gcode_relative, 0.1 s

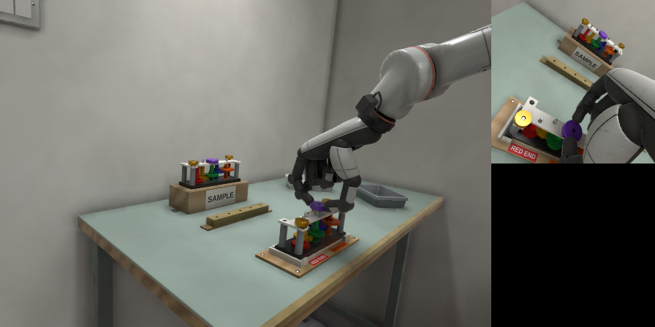R 460 270 886, -1 0 -100, 84 53 -1, 14, tips 24 41 155, 25 90 156, 9 63 92, -14 59 82, -31 59 74. Base. Camera -83 515 1065, 97 -16 -17, -15 -99 7

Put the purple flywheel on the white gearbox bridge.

G91 G1 X-1.1 Y1.2 Z-0.9 A0.0 B0.0 C0.0 S0.0
